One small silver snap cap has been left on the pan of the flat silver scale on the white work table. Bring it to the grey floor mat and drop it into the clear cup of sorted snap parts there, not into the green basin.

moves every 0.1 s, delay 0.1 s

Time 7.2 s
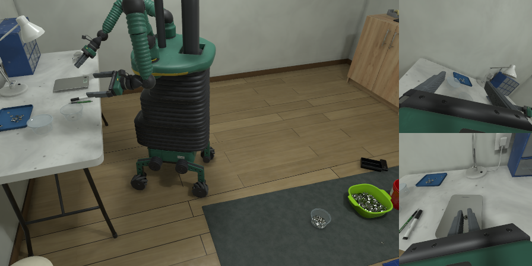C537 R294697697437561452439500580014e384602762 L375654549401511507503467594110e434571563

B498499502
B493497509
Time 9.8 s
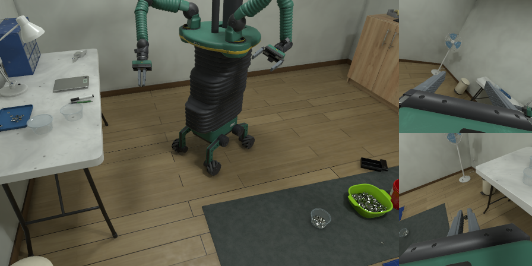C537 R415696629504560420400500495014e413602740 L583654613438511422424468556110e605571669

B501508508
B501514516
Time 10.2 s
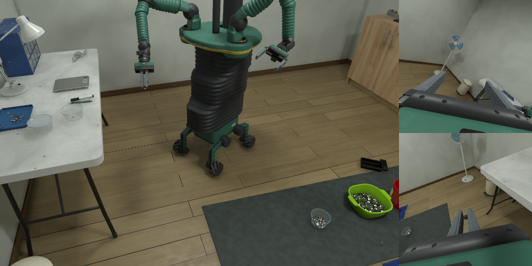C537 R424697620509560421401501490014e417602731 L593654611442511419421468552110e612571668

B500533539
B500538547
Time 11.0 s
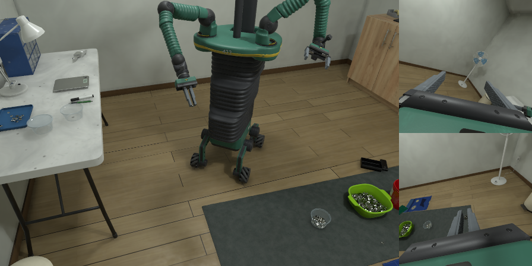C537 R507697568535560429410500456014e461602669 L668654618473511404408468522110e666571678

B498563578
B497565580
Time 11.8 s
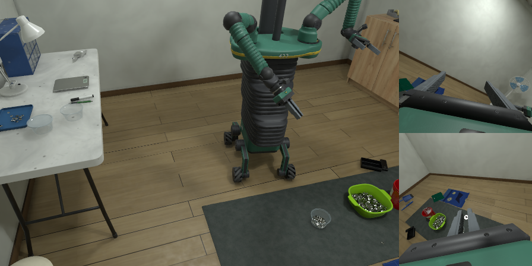C537 R642697549565560454442500419014e553602617 L760654670522511403409467476110e729571722

B498557570
B498554567
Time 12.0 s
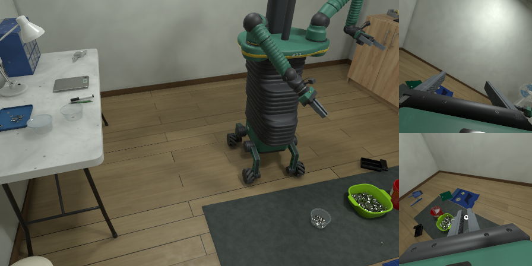C537 R672697554569560461451500413014e576602612 L776654687532511406412467466110e739571736

B499550562
B499545556
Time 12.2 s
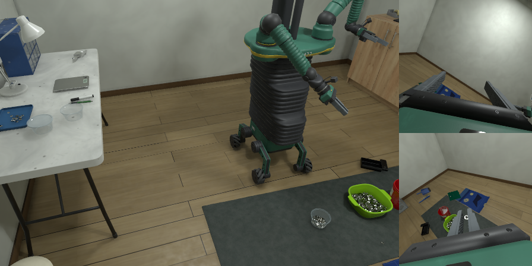C537 R698697562573560468460500408014e596602609 L789654704541511410416467457110e747571749

B499540550
B500535543
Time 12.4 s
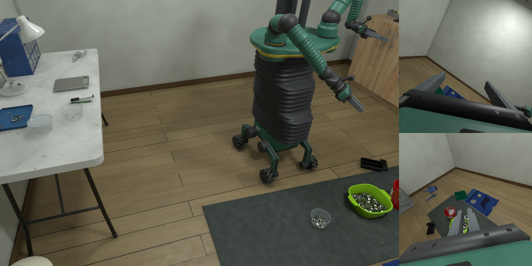C537 R718697569575561474467500406014e613602609 L798655718548511413419467451110e753571760

B500529536
B500523529
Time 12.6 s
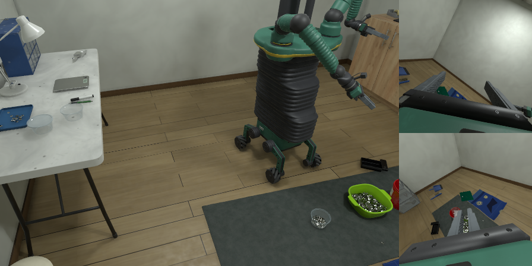C537 R733697576577560478473500404014e625602609 L803654729553511416422467446110e756571768

B500518522
B500511514
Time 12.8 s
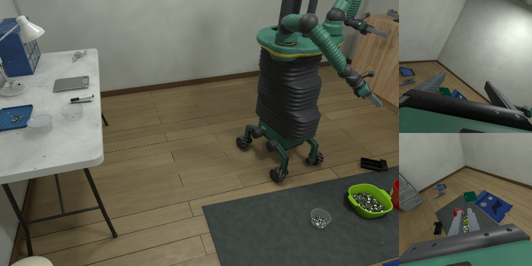C537 R741697580577560481476500403014e633602610 L806654736556511418424467444110e758571773

B500505506
hold
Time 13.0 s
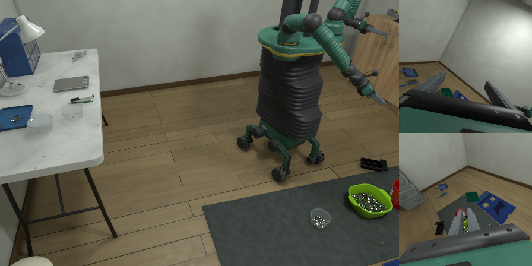C537 R744697582577560481477500403014e635602610 L807655739557511419425467443110e758571775

hold
hold
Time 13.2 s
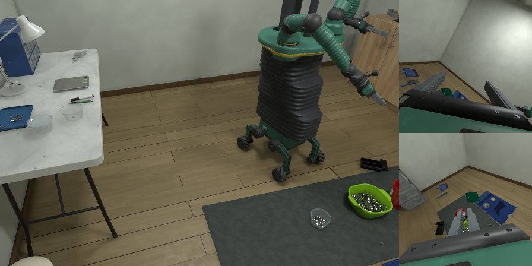C537 R743697582578560482477500403014e635602610 L807654738557511419425468443110e758571775

hold
hold
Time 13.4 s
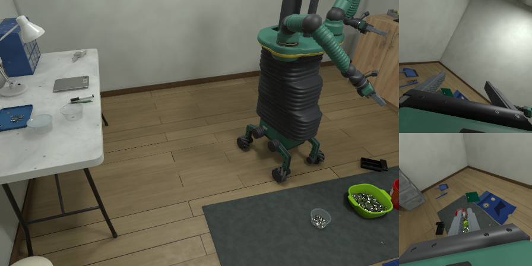C537 R743697582578560482477500403014e636602610 L807654738557511419425468443110e759571775

R500499501 L500500501
R499503500e501504500 L499502501e500504500
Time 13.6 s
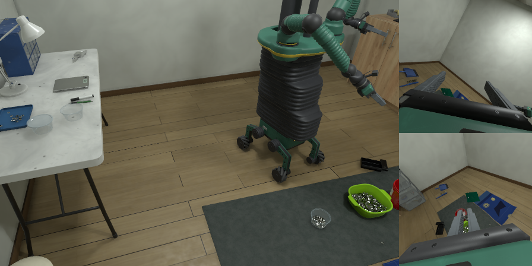C537 R744697582578560482477500403014e636602610 L807654738557511419425467443110e759571775

R498508500e500509500 L498507500e500509500
R499512501e500514500 L498512500e500514499
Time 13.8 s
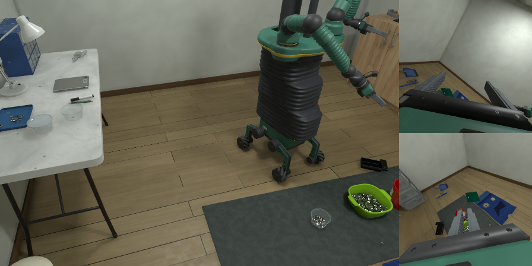C537 R744699582578560482477500403014e636604610 L807656738557511419425467443110e759573775

R499516501e500518500 L499516500e500518499
R499521500e500522500 L499521501e501522501
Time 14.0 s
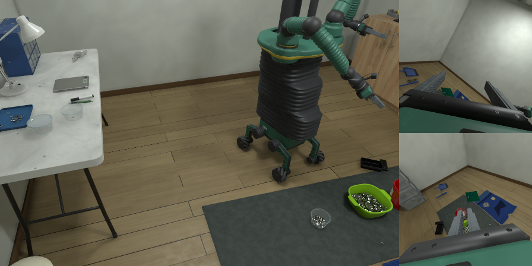C537 R744702582578560482477500403014e636607610 L807660738557511419425467443110e759577775

R499525500e501525499 L499525501e502525503
R499524500e501525499 L499524500e502525502
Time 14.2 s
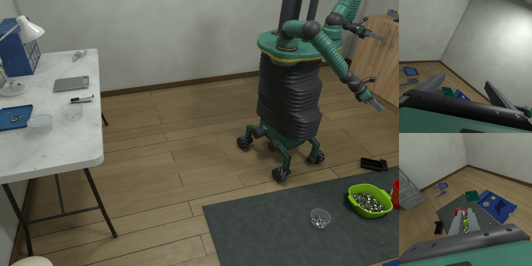C537 R744708582578560482477500403014e636613610 L807666738557511419425467443110e759583776

R499522501e500523500 L499521500e501523500
R499520500e500522500 L498520500e500521499
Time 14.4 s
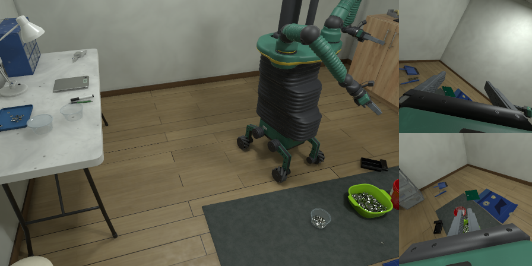C537 R744713582578560482477500403014e636618610 L807671738557511419425467443110e760587776

R499520500e500522500 L498520501e500521500
R499520500e500521500 L499520501e500521500
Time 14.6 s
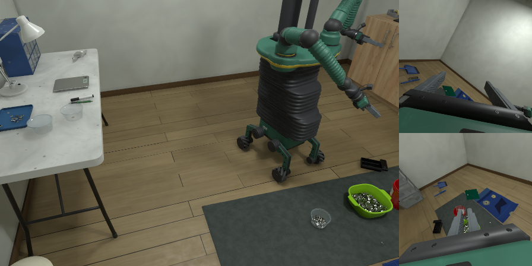C537 R744718582578560482477500403014e636623610 L807675738557511419425467443110e760592776

R499519501e500520500 L499519500e500521499
R499519501e500521500 L499519500e500521499
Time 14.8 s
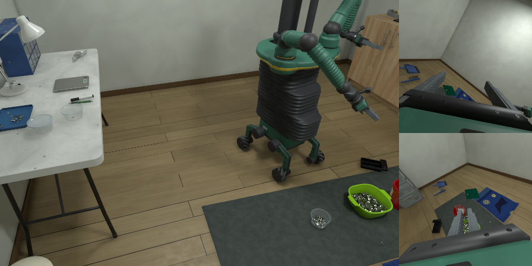C537 R744722582578560482477500403014e636627610 L807680738557511419425467443110e760597776

R499519500e500521500 L499518500e499520499
R499520500e500522500 L499519501e500521500
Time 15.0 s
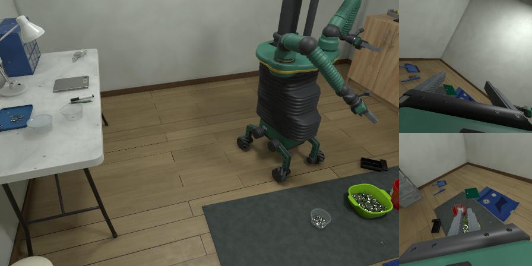C537 R744727582578560482477500403014e636631610 L807684738557511419425467443110e760601776

R499519500e500521500 L498519501e500521500
R499519501e500521500 L499520500e500521500
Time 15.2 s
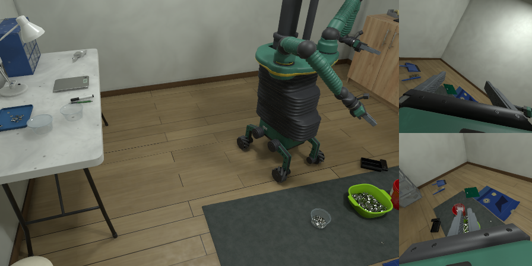C537 R744731582578560482477500403014e636636610 L807689738557511419425467443110e760606776

R499520501e500521500 L499520500e500522500
R499521500e501522500 L499520500e500522500
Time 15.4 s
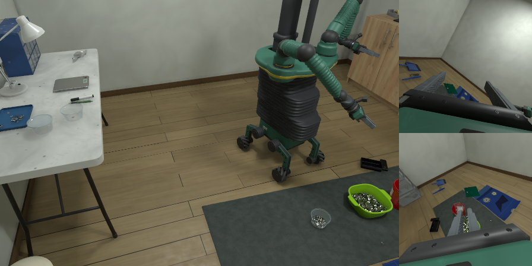C537 R744736582578560482477500403014e636641610 L807693738557511419425467443110e760610776

R499520500e500521500 L499520500e500521500
R499519500e500521500 L499519500e500520500
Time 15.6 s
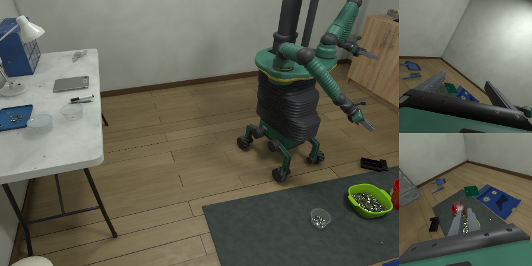C537 R744741582578560482477500403014e636645610 L807698738557511419425467443110e760615776

R499518500e500520500 L498518501e500520499
R499519500e500521500 L498519501e500521500
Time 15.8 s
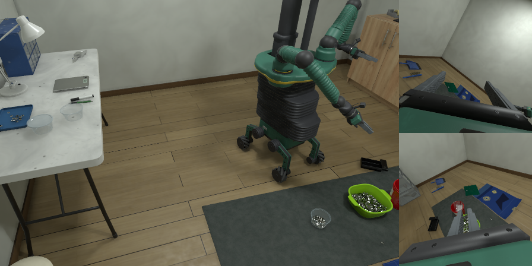C537 R744745582578560482477500403014e636649610 L807702738557511419425467443110e760619776

R499520501e500521500 L499520500e500521500
R499520501e500521500 L499519500e500521500
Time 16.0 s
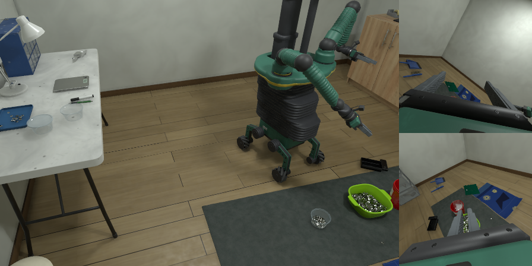C537 R744749582578560482477500403014e636654610 L807707738557511419425467443110e760624776

R499518500e500520500 L499518500e500520499
R499515500e499518501 L499515501e498518498
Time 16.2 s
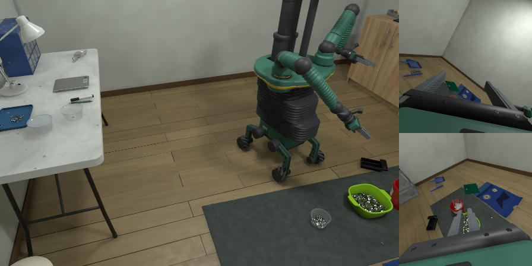C537 R744754582578560482477500403014e636658610 L807711738557511419425467443110e760628776

R499511500e499515501 L499511501e496514497
R499506501e499509501 L499506500e498509498
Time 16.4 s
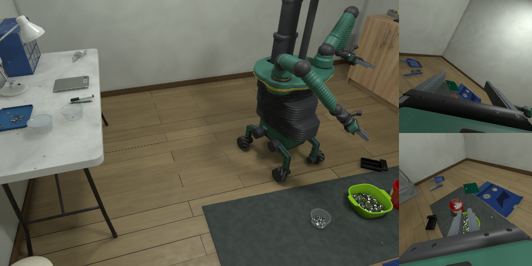C537 R744757582578560482477500403014e636662610 L807714738557511419425467443110e759631775

R499501500
hold
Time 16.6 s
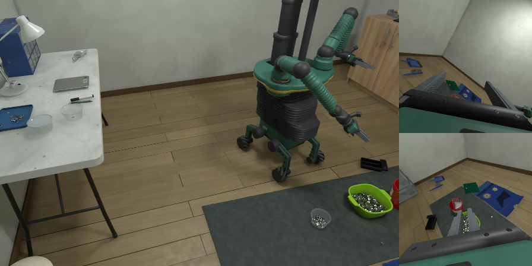C537 R743757582578560482477500403014e636662610 L807715738557511419425468443110e759632775

hold
hold
hold
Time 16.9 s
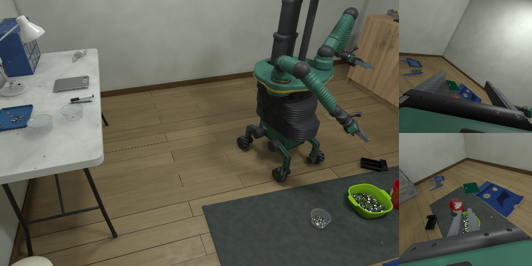C537 R743757582578560482477500403014e636662610 L807715738557511419425467443110e759632775

R499501500 L499500501
R499504500e501506500 L499504501e500506500
R499509501e501511500 L499509500e500511499
